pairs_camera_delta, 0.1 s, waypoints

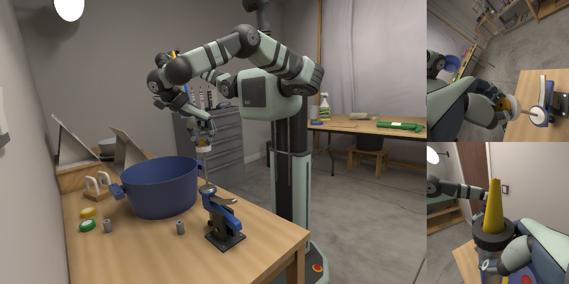R -143 -257 881, 75 63 -18, -43 27 -86, 46, tips 13 9 104, 17 67 106, 3 68 105, -10 64 102. L -31 -2 617, 9 96 26, -99 11 -6, 19, tips 13 -22 104, 20 -55 105, 5 -54 105, -8 -36 47. Base. Camera 433, -10 -97 -24

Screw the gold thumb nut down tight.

R: position x=+0 y=+0 z=-1 rotation rx=-0.1 ry=-0.7 rz=+0.0 grip=-14 thumb thumb_x=+1 thumb_y=+23 thumb_z=-4 index index_x=+0 index_y=-11 index_z=-1 middle middle_x=+0 middle_y=-8 middle_z=-2 ring ring_x=+0 ring_y=-4 ring_z=-1 | L: position x=+1 y=+1 z=-1 rotation rx=-0.4 ry=+0.4 rz=-0.2 grip=-14 thumb thumb_x=+0 thumb_y=-19 thumb_z=-6 index index_x=-1 index_y=+9 index_z=-2 middle middle_x=+0 middle_y=+8 middle_z=-3 ring ring_x=+0 ring_y=+0 ring_z=+0 | base forward=+0 left=+0 turn_left=+0.0
